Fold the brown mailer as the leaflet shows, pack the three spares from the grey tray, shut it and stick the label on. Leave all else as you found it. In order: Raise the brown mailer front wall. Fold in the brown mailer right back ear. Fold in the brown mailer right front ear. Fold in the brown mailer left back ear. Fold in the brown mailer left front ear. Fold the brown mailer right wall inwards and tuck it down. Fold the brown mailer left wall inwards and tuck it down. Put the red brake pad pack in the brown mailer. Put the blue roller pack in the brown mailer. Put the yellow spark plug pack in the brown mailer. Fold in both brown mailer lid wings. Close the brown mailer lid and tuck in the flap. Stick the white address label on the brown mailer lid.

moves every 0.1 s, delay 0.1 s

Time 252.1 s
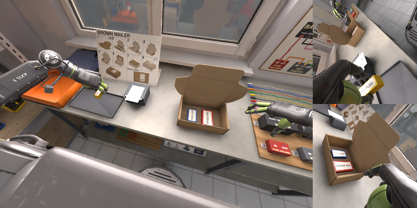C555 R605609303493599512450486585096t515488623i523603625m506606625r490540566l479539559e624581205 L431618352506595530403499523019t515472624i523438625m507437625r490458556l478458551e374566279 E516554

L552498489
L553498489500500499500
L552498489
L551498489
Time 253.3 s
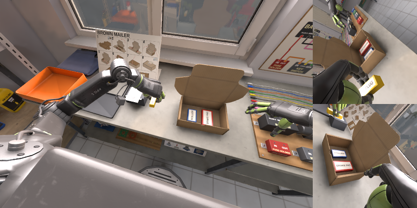C555 R605610303493599512450486585096t515488623i523603625m506606625r490540566l479539559e624581205 L500617338506595530403499523019t515472624i523438625m507437625r490458556l478458551e407596304 E516554

L551501490
L550501491
L551501491
L551502492
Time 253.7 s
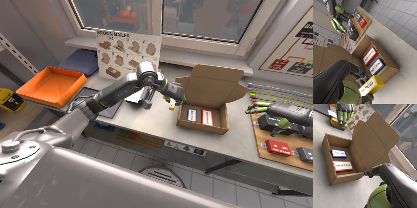C555 R604610303493599512450486585096t515488623i523603625m506606625r490540566l479539559e624581205 L523618333507595530403500523019t515472624i523438625m507437625r490458556l478458551e428601311 E516554

L551503492
L550502492
L550502493500500499500
L549504493
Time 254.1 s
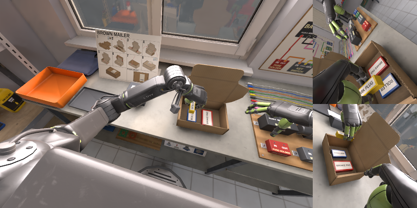C555 R604610303493599512450486585096t515488623i523603625m506606625r490540566l479539559e624581205 L546619330507595530403499523019t515472624i523438625m507437625r490458556l478458551e449602313 E516554

L548508493
L543516493
L527530496
L511541499t502489498i500505499r500499500
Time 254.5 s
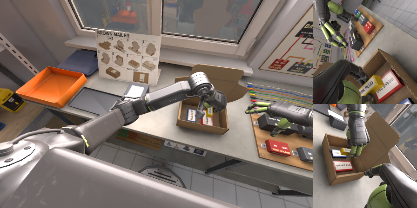C555 R604610303493599512450486585096t515488623i523603625m506606625r490540566l479539559e623581205 L566625326507595530403500524019t515472624i523438625m507437625r490458556l478458551e468601310 E516554

L500539500
L498528500e496508494
L498515500
hold
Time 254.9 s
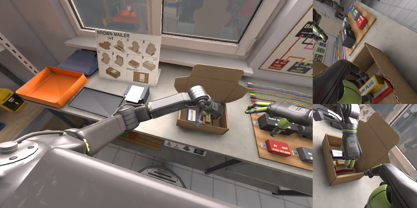C555 R604609303493599512450486585096t515488623i523603625m506606625r490540566l479539559e624581205 L568640326507595530403500524020t516472624i524438626m507437625r490457556l478458551e469605305 E516554

hold
hold
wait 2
L498499500
L498498500
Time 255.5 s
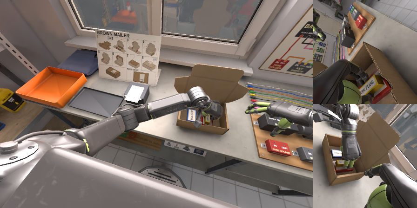C555 R604610303493599512450486585096t515488623i523603625m506606625r490540566l479539559e624581205 L568641326508595530403500524020t516472624i524438626m507437625r490457556l478458551e468606305 E516554

hold
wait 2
Lt500494499i499503499m499502499
Lt500501500i500501500m500501500
Lt500502500i500498500m500498500
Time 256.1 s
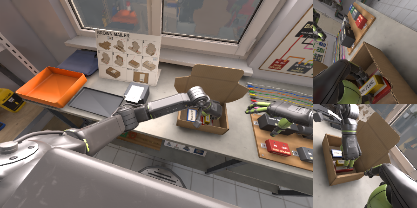C555 R604610303493599512450486585096t515488623i523603625m506606625r490540566l479539559e624581205 L568641327507595530403500524020t516472624i524438626m507437625r490457556l478458551e468606305 E516554

Lt500504500i500495500m501496500
Lt500507500i500488500m500490500r500501502l500501501
Li500491500m500492500r500503503l501503503
Lt499503500r500502506l500501504
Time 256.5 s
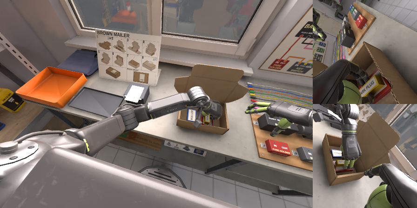C555 R604610303493599512450486585096t515488623i523603625m506606625r490540566l479539559e624581205 L568641327507595530403500524029t516477625i524432626m507433625r490457556l478458551e468606305 E516554

Lt499500500r500501504l500501503
Lr500500503l500499504
Lr500500502l501501504
Li499501500r500500502l501501504
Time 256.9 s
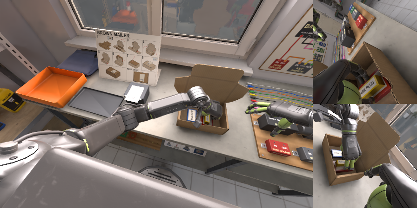C555 R604610303493599512450486585096t515488623i523603625m506606625r490540566l479539559e624581205 L568641327507595530403500524038t515480625i524427626m507427625r490459562l478460555e468606305 E516554

Lr500500502
L498491499r500500502
L498477499r500500502
L497463500t500511500i500488500m500489501
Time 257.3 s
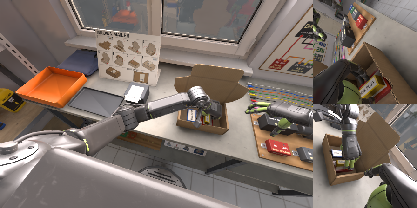C555 R604610303493599512450486585096t515488623i523603625m506606625r490540566l479539559e624581205 L567639326508595530403500524037t515480625i523428626m507427625r490460564l479461559e468605306 E516554

L495453500499500500500t500523500i500476500m500477501
L484454501498501500500t500531498i500472499m500468500
L469463504498503499500
L457474507497504499500i500491499
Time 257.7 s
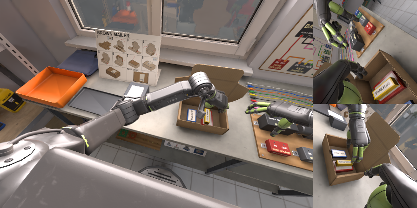C555 R604610303493599512450486585096t515488623i523603625m506606625r490540566l479539559e623581205 L564622327508595529403501524079t515500625i524405626m507406627r490460565l479461559e468600311 E516554

L450485508496504499500i500495499
L447491508496505498500
L447493508497505498500
L447493508497505499500e455497500
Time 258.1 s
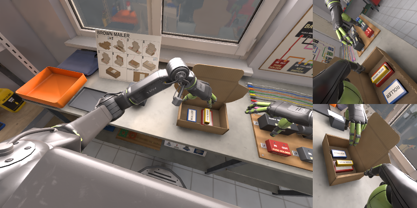C555 R604609303493599512450486585096t515488623i523603625m506606625r490540566l479539559e624581205 L544614330512596524405504530096t515512623i524395624m507394625r490460565l479461559e451600314 E516554

L446494508496505499500
L447494508496505499500
L446494508496505499500
L448493508496505499500
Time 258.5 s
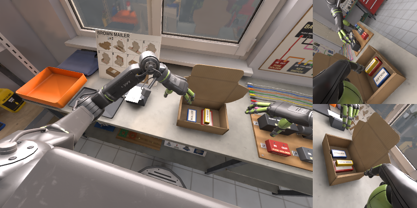C555 R604610303493599512450486585096t515488623i523603625m506606625r490540566l479539559e624581205 L522611334516597518407508537096t515512623i524394624m507393625r490460565l479461559e431599313 E516554

L448493509496505499500
L448493509496504498500
L447493508496504499500
L447493508496505499500
